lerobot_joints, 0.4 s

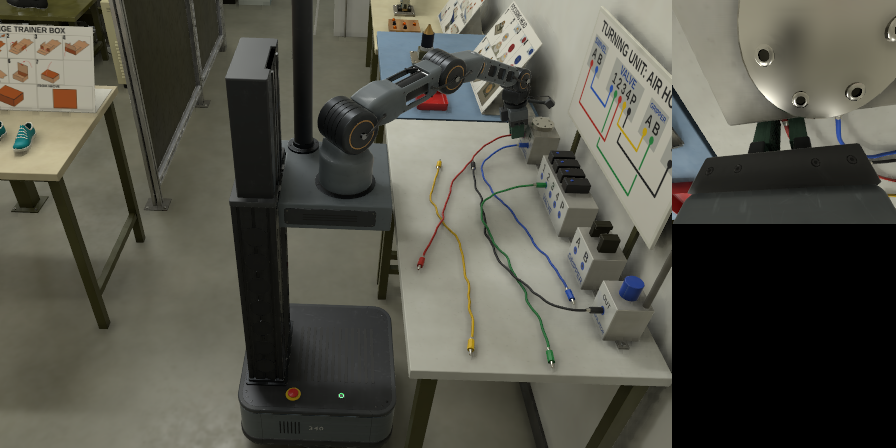R joints -38 72 42 -10 55 42, 607 385 910, 25 0 -97, 1 -100 0, 14. Torso joints 568. Base. Camera 40 -1249 1843, 0 77 -63, 100 2 3
{"j1.pos": -37.6, "j2.pos": 71.9, "j3.pos": 42.0, "j4.pos": -10.4, "j5.pos": 55.1, "j6.pos": 42.2, "grip.pos": 14, "t1.pos": 568.0, "forward.pos": 0.0, "left.pos": 0.0, "turn_left.pos": 0.0}

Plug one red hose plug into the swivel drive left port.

{"j1.pos": -37.6, "j2.pos": 71.7, "j3.pos": 42.3, "j4.pos": -10.4, "j5.pos": 55.1, "j6.pos": 42.3, "grip.pos": 29, "t1.pos": 568.1, "forward.pos": -0.3, "left.pos": 0.0, "turn_left.pos": 0.0}
